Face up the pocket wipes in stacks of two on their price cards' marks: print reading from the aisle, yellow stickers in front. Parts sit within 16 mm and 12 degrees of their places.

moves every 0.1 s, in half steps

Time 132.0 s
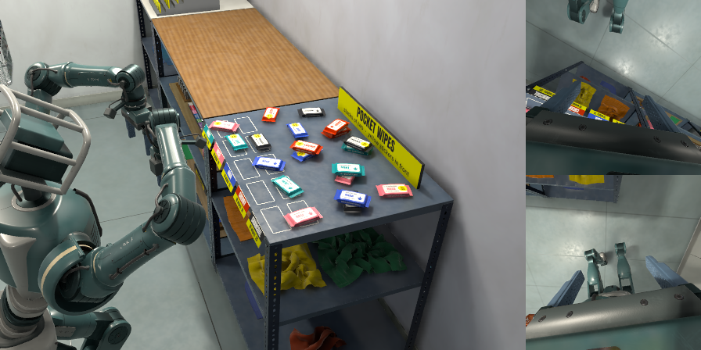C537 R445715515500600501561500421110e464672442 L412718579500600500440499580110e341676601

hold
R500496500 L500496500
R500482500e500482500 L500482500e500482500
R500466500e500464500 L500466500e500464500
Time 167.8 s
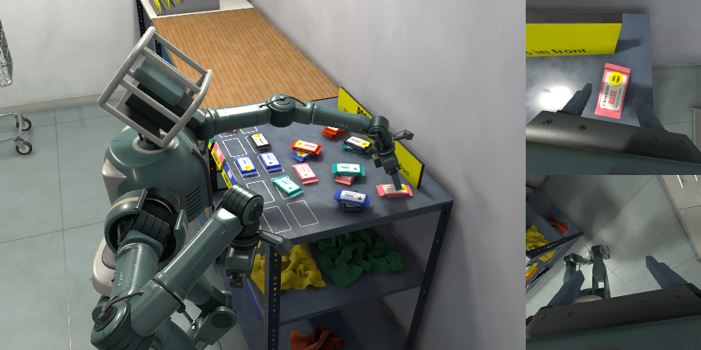C537 R496711436500600500487500401110e448689387 L611761596538593503508500400073e516701606

L500530500
L500554498
L500552498500500502500
L500530500
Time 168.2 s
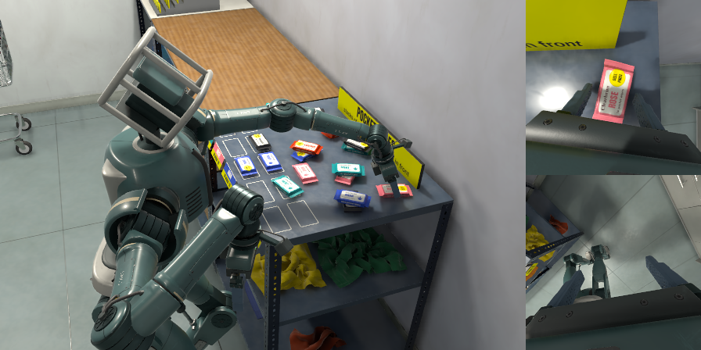C537 R496711436500600500487500401110e448689387 L611769595537593503508500400073e517706605

L498512500
L500502500
hold
L500500500
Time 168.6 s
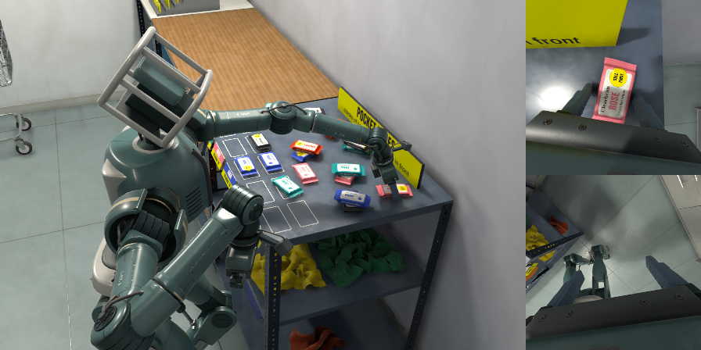C537 R496711436500600500487500401110e448689387 L611770595537593503508500400073e517707604

L500500500500500500470
hold
L500498500
hold
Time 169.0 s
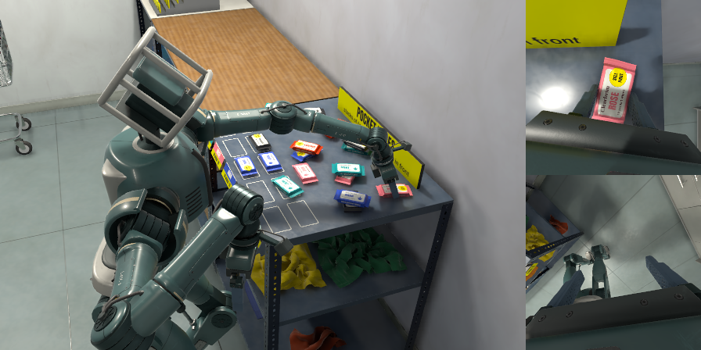C537 R496711436500600500487500401110e448689387 L611770595537593503508500400054e517707604

L500496500
hold
L500494500
L500480500
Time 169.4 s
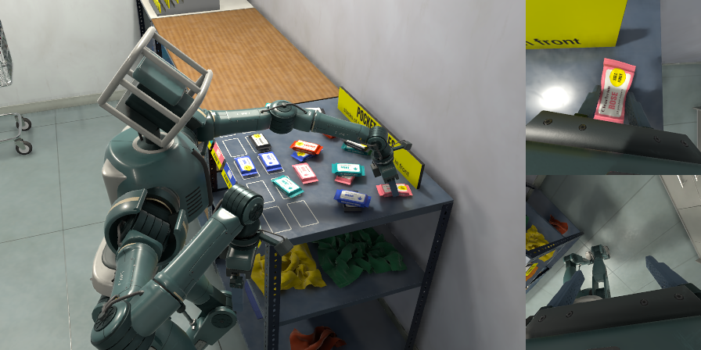C537 R496711436500600500487500401110e448689387 L611769595537593503508500400044e517706604

L496462502500502500500
L473442514500508500500
L446432528500514500500
L415450544498522500500
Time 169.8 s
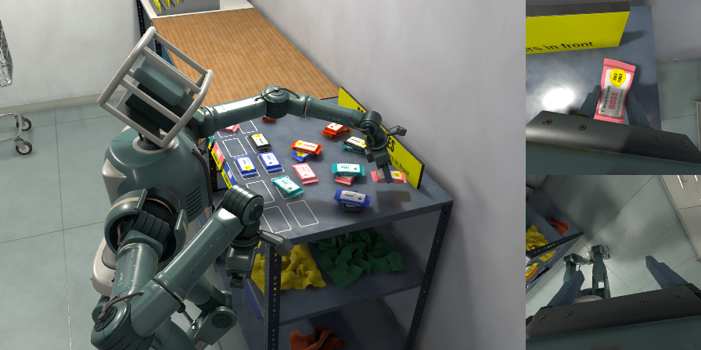C537 R496711436500600500487500401110e448689387 L603756599538593500500500400044e512699616

L391476553498530502500
L380494560500534502500
L378500560500534500500
L377502558498534500500e383502584
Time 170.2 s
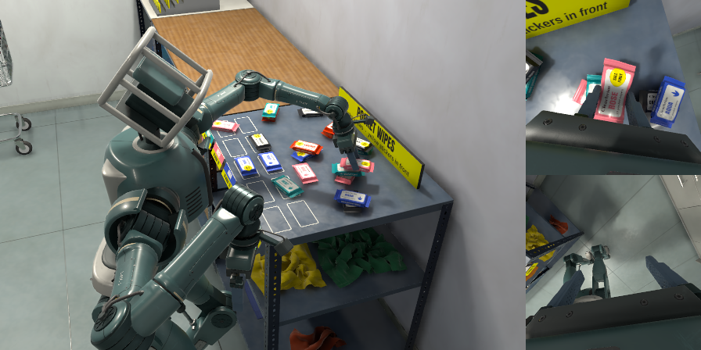C537 R496711436500600500487500401110e448689387 L577755612537592491476500403044e490697640

L377504558498534502500
L377502558500534502500
L376502560500534502500
L378502560500534502500
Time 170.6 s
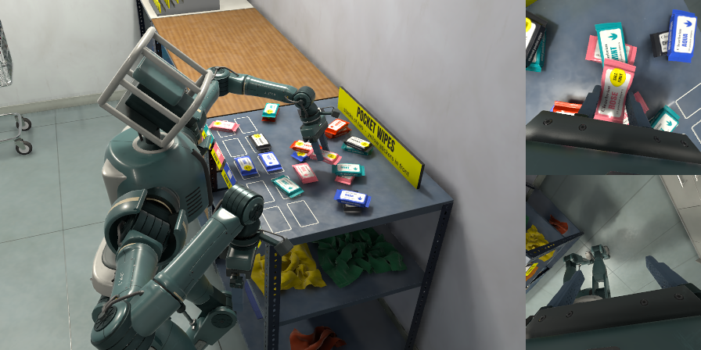C537 R496711436500600500487500401110e448689387 L551755625533593483453500412044e464700653

L378502560498534502500
L378502560498536500500
L378502560500536500500
L380502560500534500500e395524489
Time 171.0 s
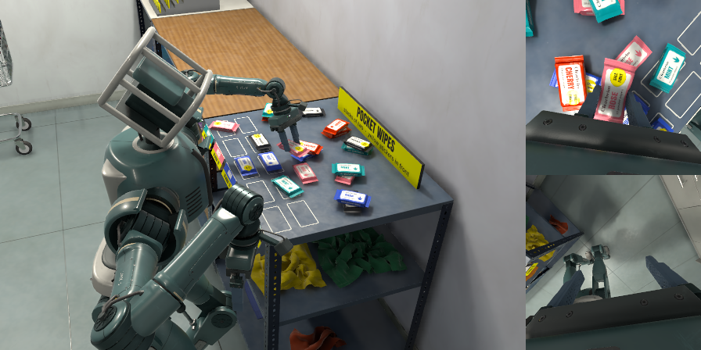C537 R496711436500600500487500401110e448689387 L528755636529593475434500425044e438705655

L378502562500534502500e397532481
L376502562500534502500
L378502560500534500500
L378502560500534500500e428516471
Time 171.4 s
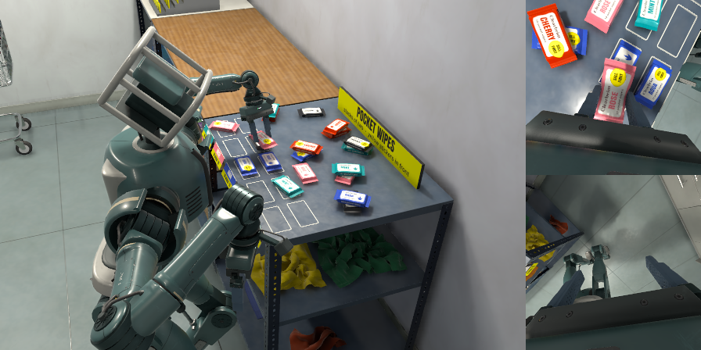C537 R496711436500600500487500401110e448689387 L498755651521593469416501446044e417710650

L380504560500534500500e440512472
L391518555500532500500e448508473
L409534546500526502500e465504480
L442532530500516502500
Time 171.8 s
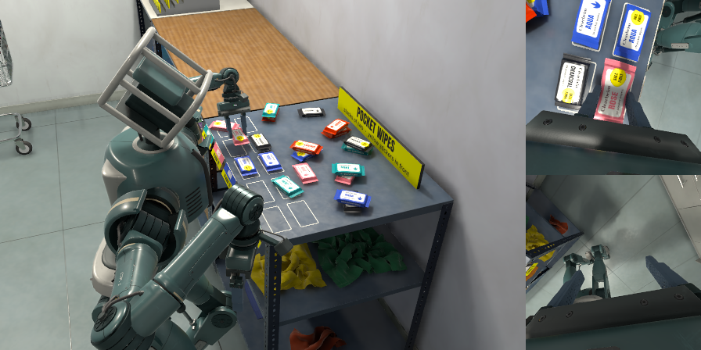C537 R496711436500600500487500401110e448689387 L477760661514592464407500464044e405713644

L475522514
L494510504
hold
L500500500
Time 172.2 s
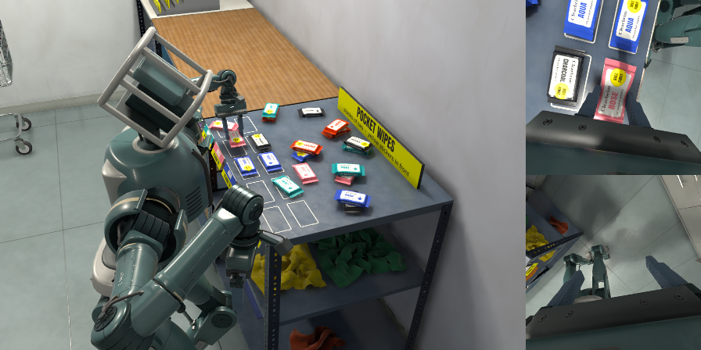C537 R496711436500600500487500401110e448689387 L475762662513593464406500465044e404713643

hold
L500504500
L500522496502502500500
L500538494
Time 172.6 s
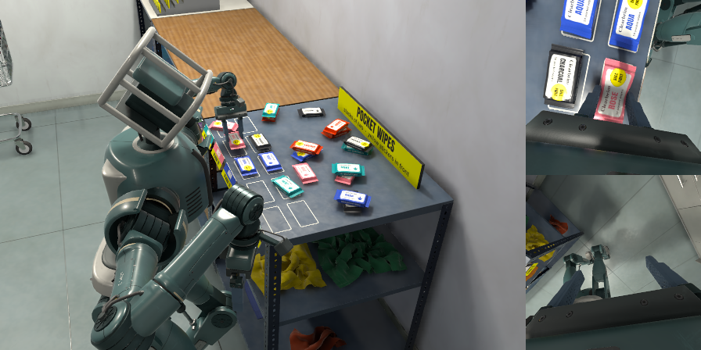C537 R496711436500600500487500401110e448689387 L475764662513593465406500466044e404713643

L500536496
L498526500
L498514500
hold
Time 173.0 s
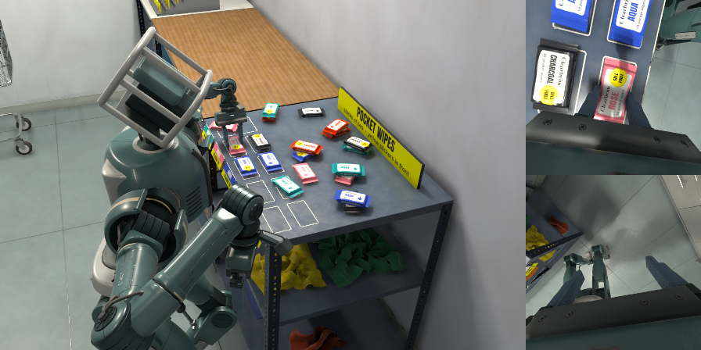C537 R496711436500600500487500401110e448689387 L475770661513593465406500466044e404714643

hold
L500500500500500500530
L500498500
hold
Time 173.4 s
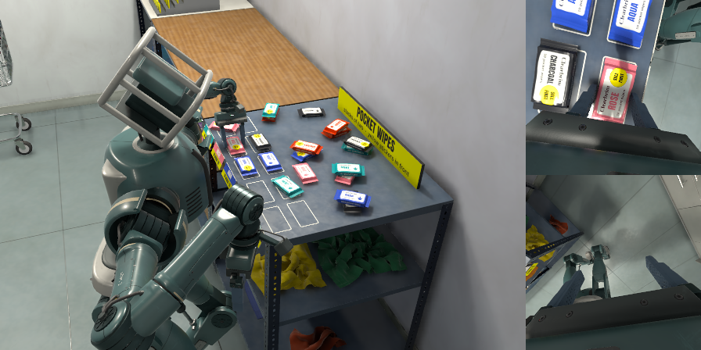C537 R496711436500600500487500401110e448689387 L475769661513593465406500466063e404713643

L500494500e502506500
L500480500e502506500
L500466504500496502500
L493462520506482504500
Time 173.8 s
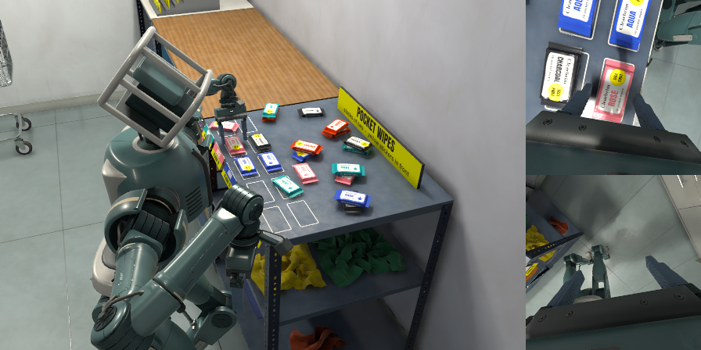C537 R496711436500600500487500401110e448689387 L475765662513593465406500465074e404714643

L485466541512466507500
L476480568517446511500
L469496586521432517500e492486497
L466502594521424521500e500484502
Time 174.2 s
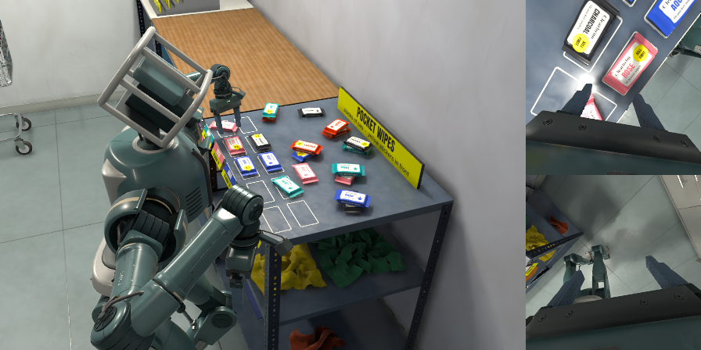C537 R496711436500600500487500401110e448689387 L469761678514598486431499428074e401710642

L466502592520424525500e515482511
L469502584516432525500
L473506572511444521500
L483506545507464514500
